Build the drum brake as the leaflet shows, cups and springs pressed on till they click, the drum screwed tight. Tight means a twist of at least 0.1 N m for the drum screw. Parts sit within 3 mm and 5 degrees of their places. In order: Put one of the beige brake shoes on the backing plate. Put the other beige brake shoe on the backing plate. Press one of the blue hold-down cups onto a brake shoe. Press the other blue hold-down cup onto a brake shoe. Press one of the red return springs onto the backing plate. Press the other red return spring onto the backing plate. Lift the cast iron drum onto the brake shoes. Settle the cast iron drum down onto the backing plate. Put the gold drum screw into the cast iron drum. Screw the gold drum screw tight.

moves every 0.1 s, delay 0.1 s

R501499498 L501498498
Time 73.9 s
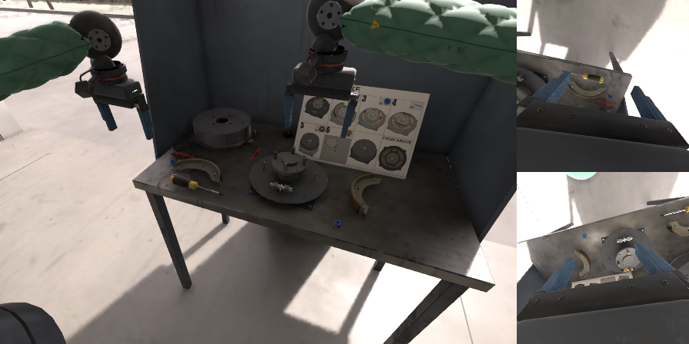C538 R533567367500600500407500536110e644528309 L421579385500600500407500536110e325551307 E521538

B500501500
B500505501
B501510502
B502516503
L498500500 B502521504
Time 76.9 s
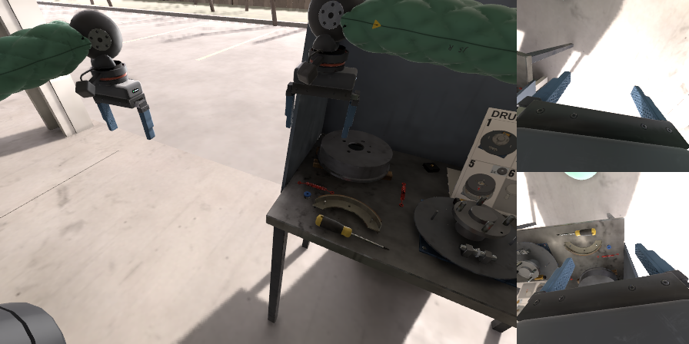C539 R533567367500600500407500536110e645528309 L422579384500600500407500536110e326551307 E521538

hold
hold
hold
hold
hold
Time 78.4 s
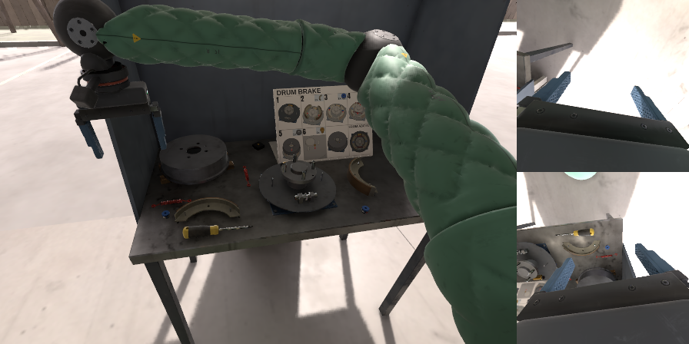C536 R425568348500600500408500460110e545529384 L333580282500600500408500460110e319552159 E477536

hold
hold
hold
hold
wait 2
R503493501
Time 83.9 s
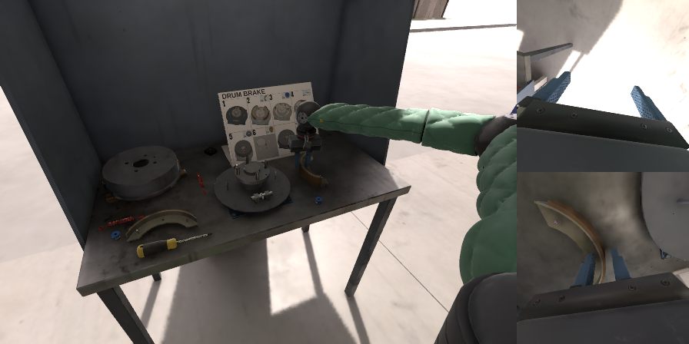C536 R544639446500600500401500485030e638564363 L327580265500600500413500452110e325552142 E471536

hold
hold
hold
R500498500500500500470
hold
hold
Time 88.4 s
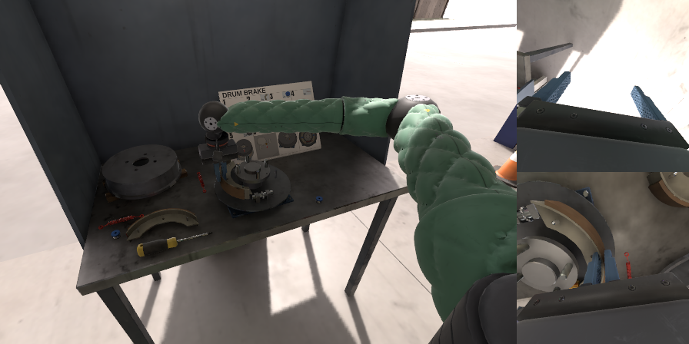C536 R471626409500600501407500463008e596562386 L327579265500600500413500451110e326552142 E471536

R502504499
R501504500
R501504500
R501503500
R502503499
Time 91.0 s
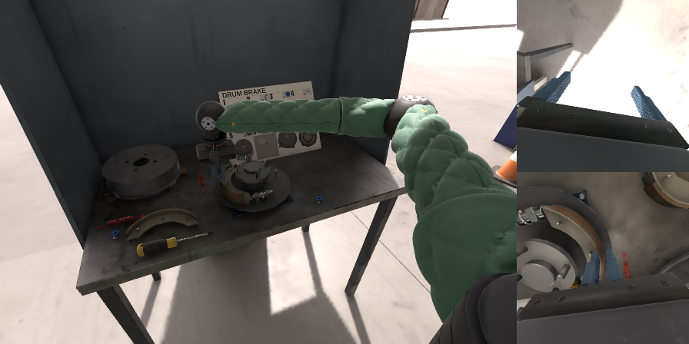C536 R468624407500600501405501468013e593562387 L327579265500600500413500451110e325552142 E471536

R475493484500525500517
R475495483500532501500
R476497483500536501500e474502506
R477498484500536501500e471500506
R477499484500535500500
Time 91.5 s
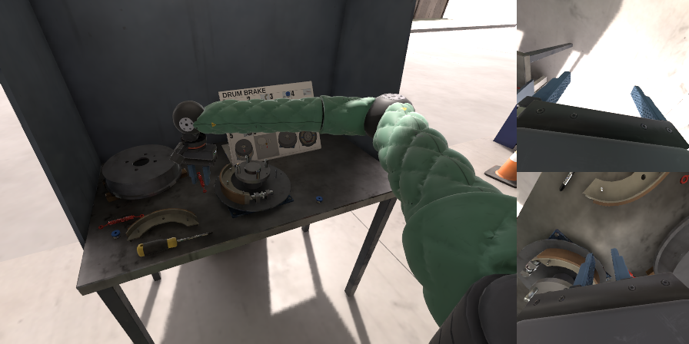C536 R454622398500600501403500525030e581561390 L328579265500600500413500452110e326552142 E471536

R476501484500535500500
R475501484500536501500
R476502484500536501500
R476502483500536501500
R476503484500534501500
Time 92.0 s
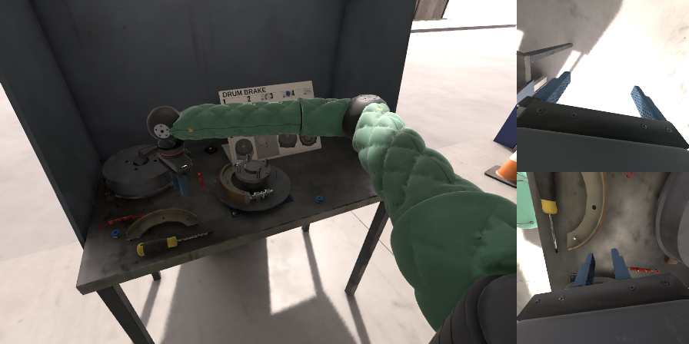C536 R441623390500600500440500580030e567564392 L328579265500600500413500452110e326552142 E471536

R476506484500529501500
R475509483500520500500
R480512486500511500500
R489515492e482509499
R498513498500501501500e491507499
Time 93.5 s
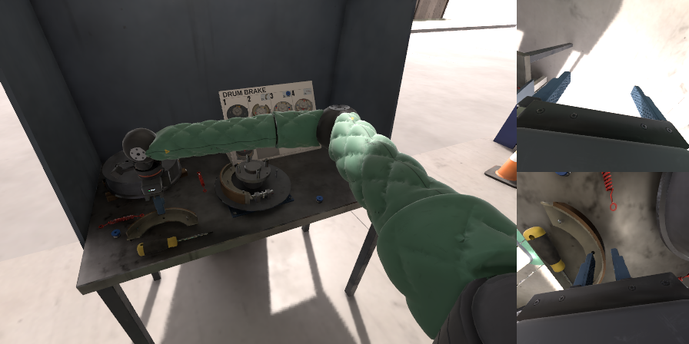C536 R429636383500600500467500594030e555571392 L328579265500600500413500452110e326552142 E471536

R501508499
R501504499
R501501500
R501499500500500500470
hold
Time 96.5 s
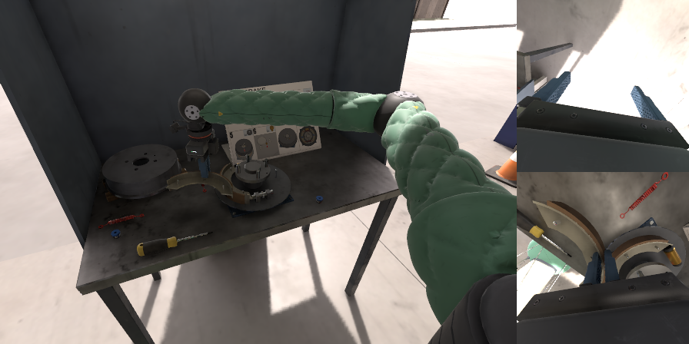C536 R467612402500600500525500597008e596559386 L327579265500600500413500451110e326552142 E471536

R554479525500529499500e536490487
R554481526500530500500
R553486525500529500500
R555490526499529500500
R554496526499527500500
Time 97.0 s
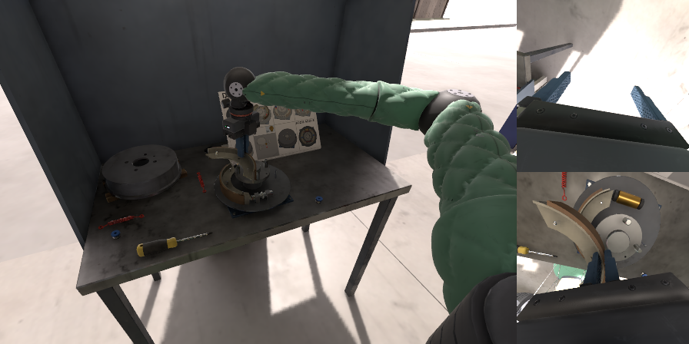C536 R495604417500600500572500569008e618556377 L327579265500600500413500451110e325552142 E471536

R552503525500525500500e529499484
R546512522501520500500
R536519516500512500500
R526528511500506500500
R516533507500503500500
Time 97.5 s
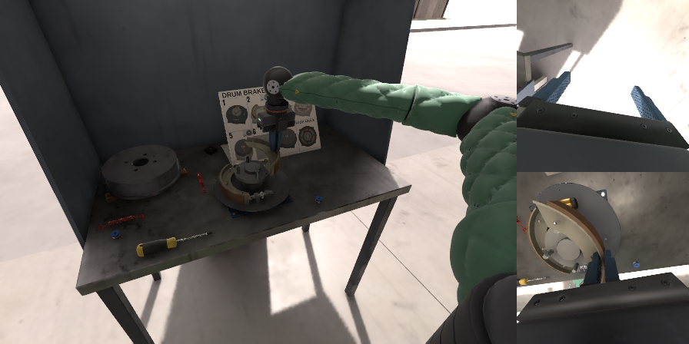C536 R518610428500600499592500540008e631558369 L327579265500600500413500451110e325552142 E471536

R509532504
R504527501
R501514499
R500505498
hold
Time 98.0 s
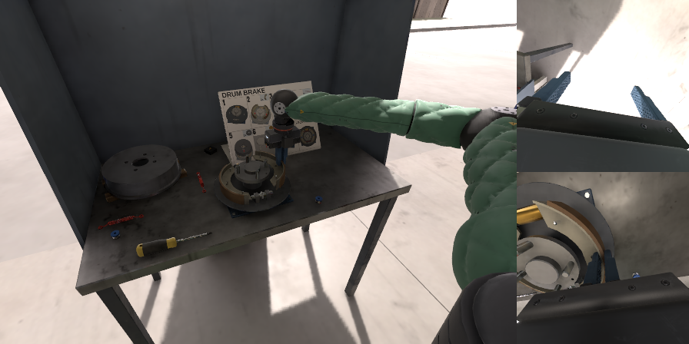C536 R522625430500600499592500538008e632562368 L327579265500600500413500452110e325552141 E471536

hold
hold
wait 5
R501498499
R501500499
R501502499
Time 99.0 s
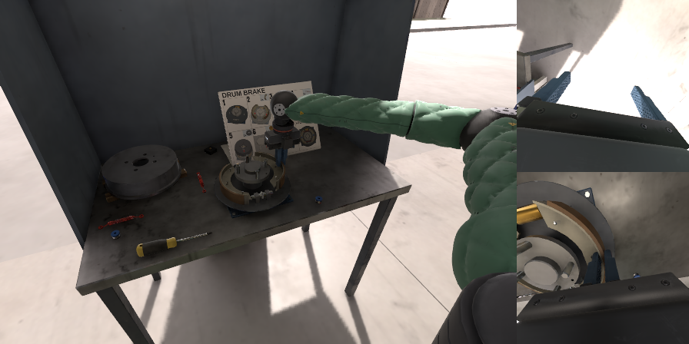C536 R522625430500600499592500538008e632562368 L327579265500600500413500452110e325552142 E471536

R501503500
R501503500
R501503499
R501503499
R501504499
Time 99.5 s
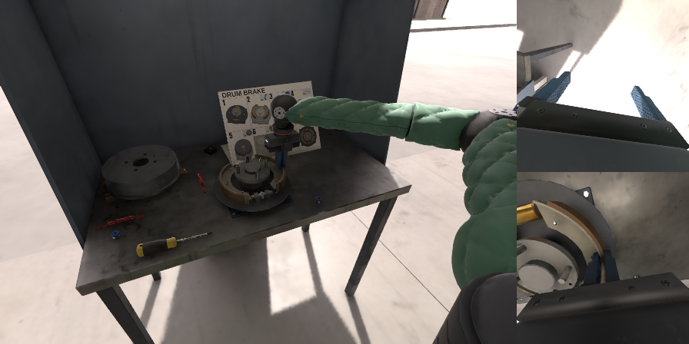C536 R522628430500600499592500538008e632563368 L327579265500600500413500452110e325552142 E471536

R501504499
R501503499
R500503499
R500503499
R501503500
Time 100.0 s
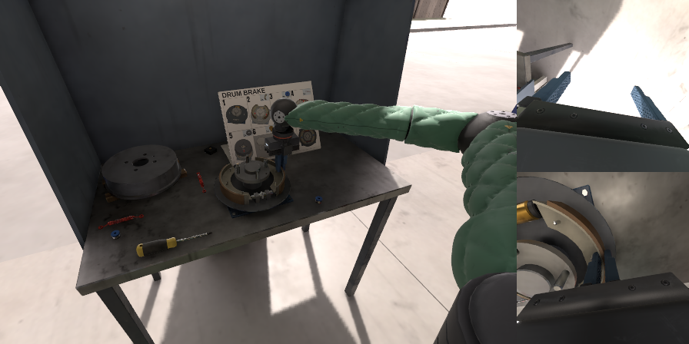C536 R522631430500600499592500538008e631564368 L327579265500600500413500452110e325552142 E471536

R501503500
hold
R501498499
hold
hold
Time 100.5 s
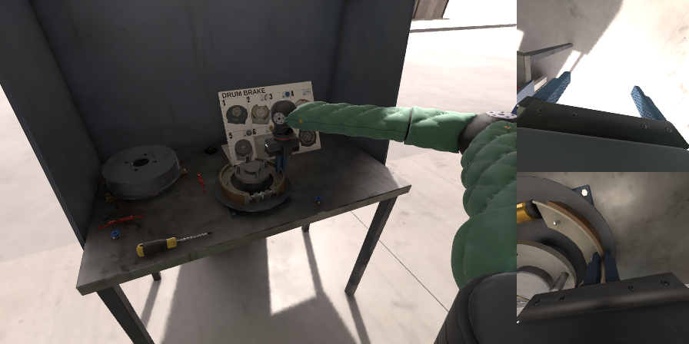C536 R522631430500600500592500538008e631564368 L327579265500600500413500452110e325552142 E471536

hold
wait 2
R501499499500500500510
R501499499500500500505
hold
hold
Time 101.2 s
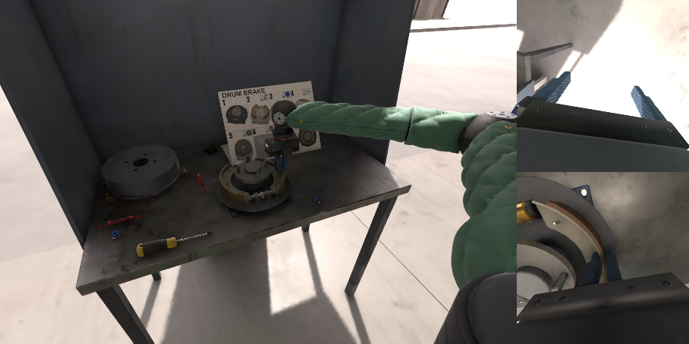C536 R522632430500600500592500538018e631564368 L327579265500600500413500452110e325552142 E471536

hold
hold
R500497499
R500489499
R501481499
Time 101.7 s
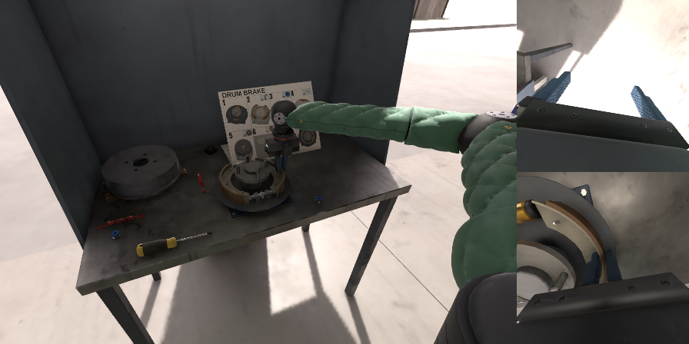C536 R522631430501600499592500538013e631564368 L327579265500600500413500452110e325552142 E471536

R504480496
R508485492500498501500
R517491484500494501500
R527497477500489500529
R537502470501482500500
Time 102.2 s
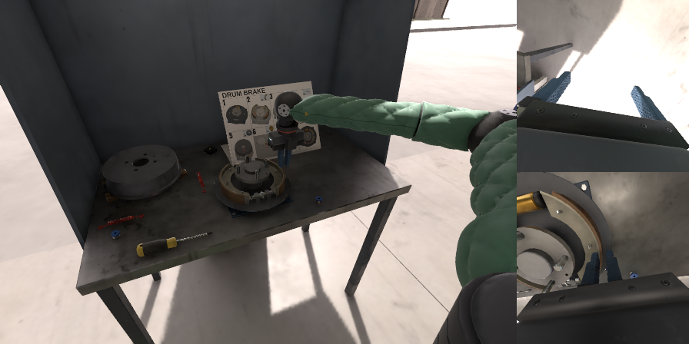C536 R527624425500600500590500544013e640562362 L327579265500600500413500452110e325552142 E471536

R542507464500477500500
R543511463500475500500
R541515466500477500500
R532516473500484500500
R523518480499491500500
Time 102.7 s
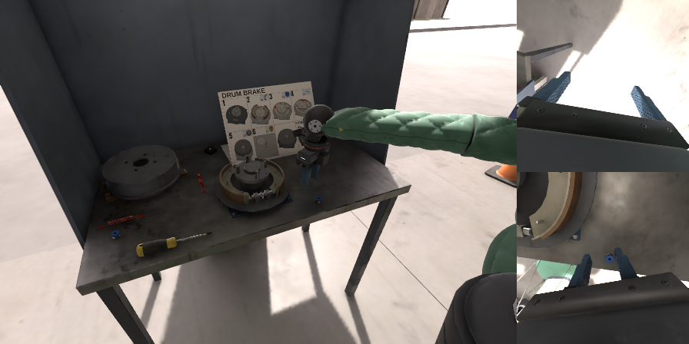C536 R548630408500600501565499576042e658560343 L327579265500600500413500451110e324552142 E471536

R512517489
R506516495
R501509498
hold
hold
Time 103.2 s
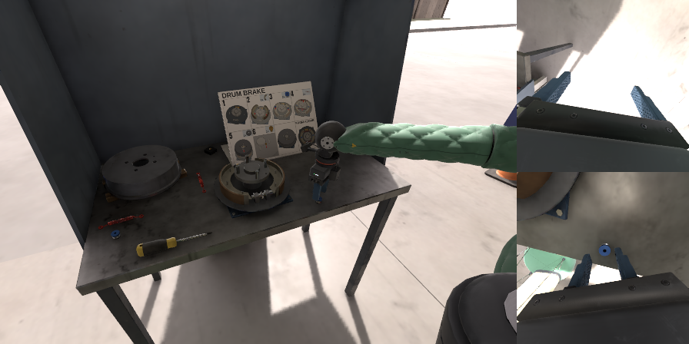C536 R553638404500600500561500579042e660561341 L327579266500600500413500452110e324552142 E471536

hold
R501501502
R501504505
R501508503
R501510501
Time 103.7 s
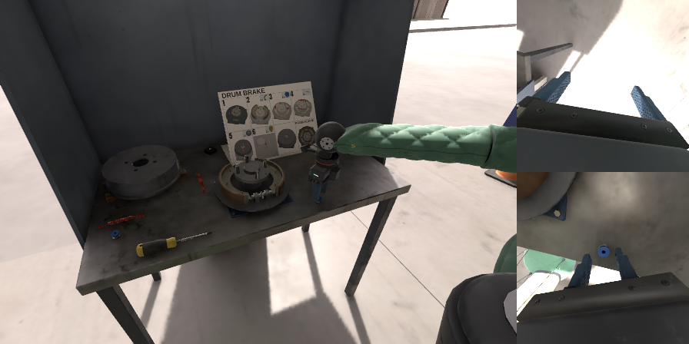C536 R553639405500600500561500579042e660561342 L327579266500600500413500452110e324552142 E471536

R501509500
R501507499
R501505499
hold
hold
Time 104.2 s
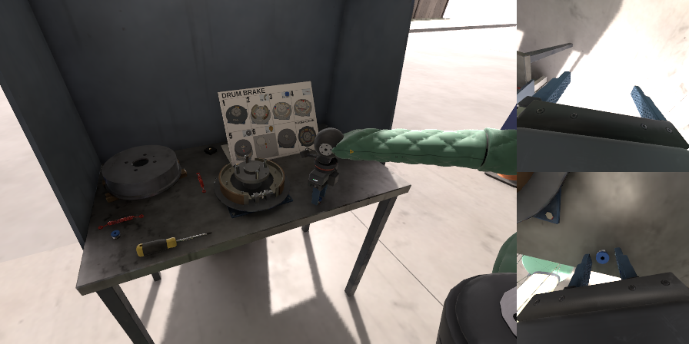C536 R553644405500600500561500579042e659562342 L327579266500600500413500452110e324552142 E471536

R500499499501500500460
R500499499501500500460
R500499499500500500460
R501499499500500500466
R501499500500500500500
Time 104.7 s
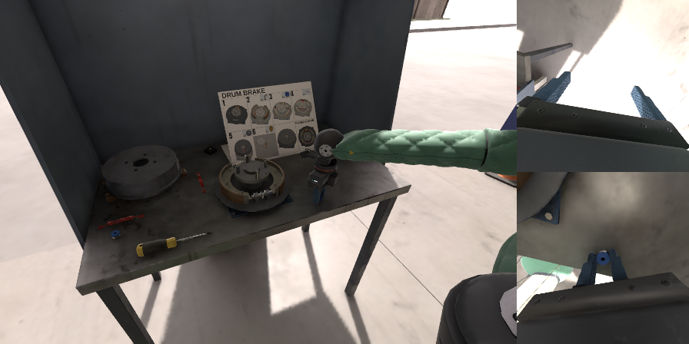C536 R553644405500600501561500579022e659562342 L327579266500600500413500452110e325552142 E471536

hold
hold
R500499499
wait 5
R500491500
R497482501500499500500
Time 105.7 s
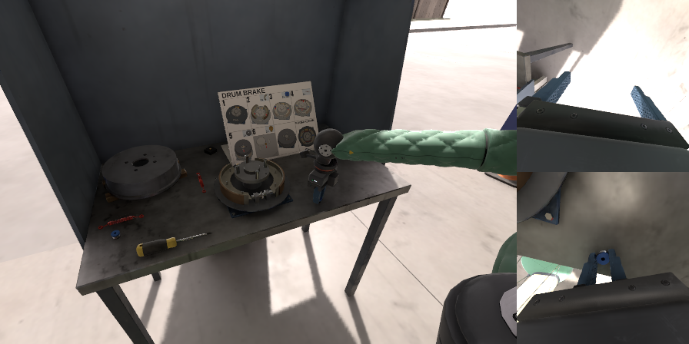C536 R553644405500600500561500579022e659562342 L327579266500600500413500452110e324552142 E471536

R490476506500494500500e491496512
R481476511500488500500
R475476516500479500500
R472479517500472499500
R472480518500469500500
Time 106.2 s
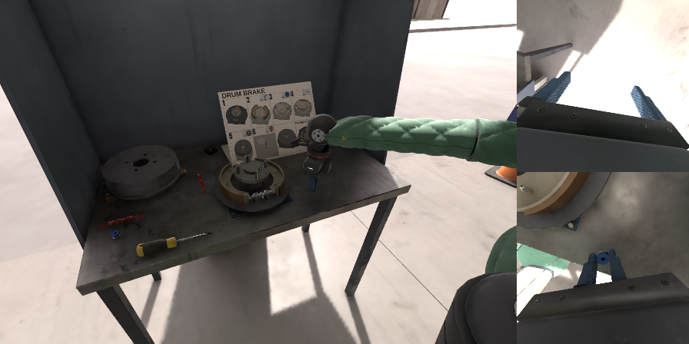C536 R544632411500600500541500591022e652561350 L327579266500600500413500451110e324552143 E471536

R471481518500467500500
R471483518500468500500
R469484518500468500500
R468485519500470500500e468499527
R469488519501474500500e467498526
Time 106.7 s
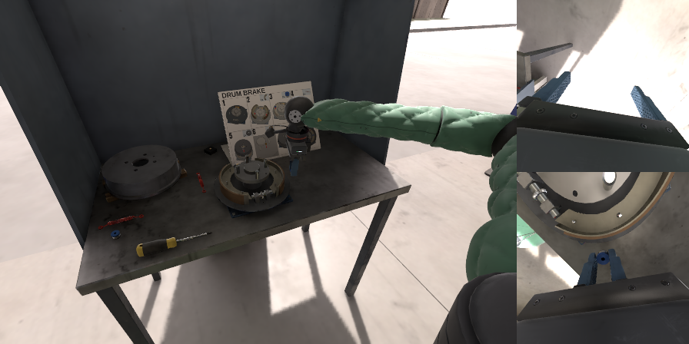C536 R528624421500600500482500598022e638562363 L327579265500600500413500452110e325552142 E471536

R474494516501484500500e472501521
R481500512500493500500e476503517
R489504507500498501500
R497509502
R500508500
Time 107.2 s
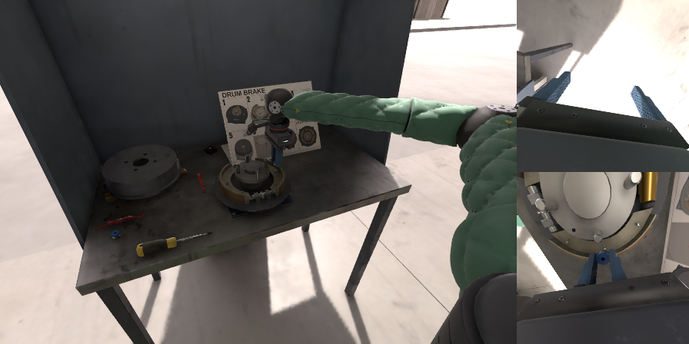C536 R517623427500600500463500593022e630562369 L327579265500600500413500452110e325552142 E471536

R501504500
hold
hold
hold
hold
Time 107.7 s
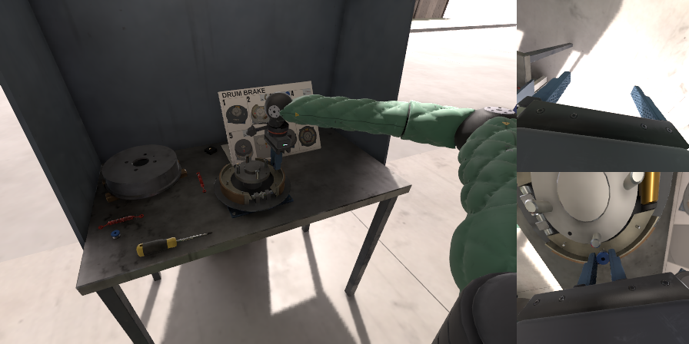C536 R517625428500600500463500593022e630562369 L327579265500600500413500452110e325552142 E471536

R501500499
R500502499
R500503499500499499500
R501504500
R501505500500500500500
R501505499
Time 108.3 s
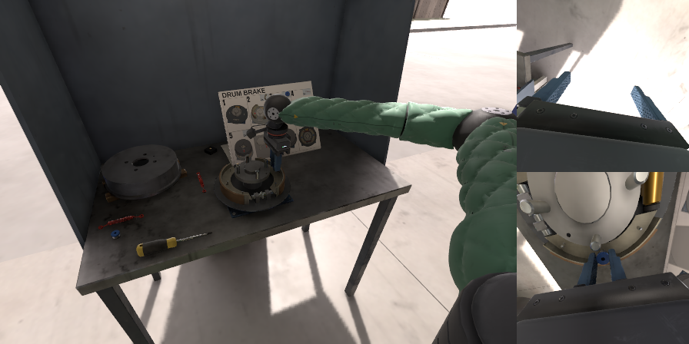C536 R517627428500600500462500593022e629563370 L327579265500600500413500452110e325552142 E471536

R501504499
R501506499
R501505499
R501505499
R501504499
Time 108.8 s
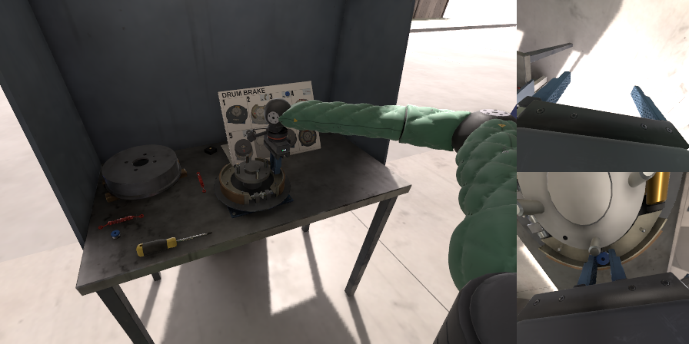C536 R517630427500600500462500593022e629564370 L327579265500600500413500452110e325552142 E471536

R501505500
R501507500
R501508500
R500508499
R501500500
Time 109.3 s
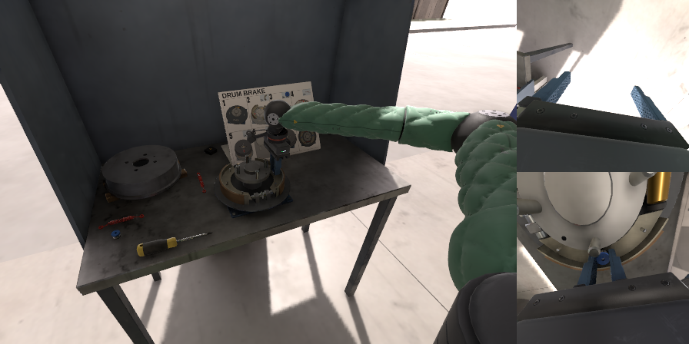C536 R517631428500600500462500593022e629565370 L327579266500600500413500451110e325552143 E471536

hold
hold
hold
hold
hold
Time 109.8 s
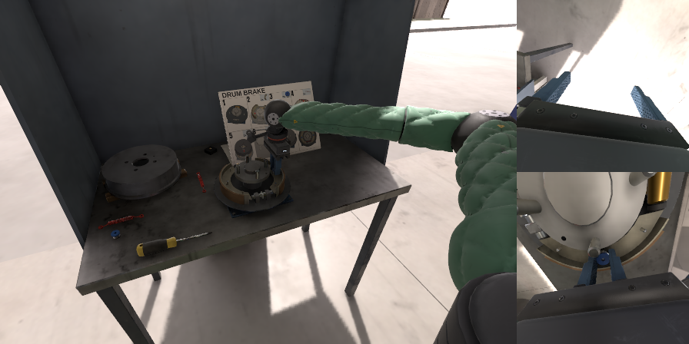C536 R517631428500600500462500593022e629564370 L327579265500600500413500452110e325552142 E471536

R500499499500500500510
R500499499500500500505
hold
hold
R501497499
R501487499
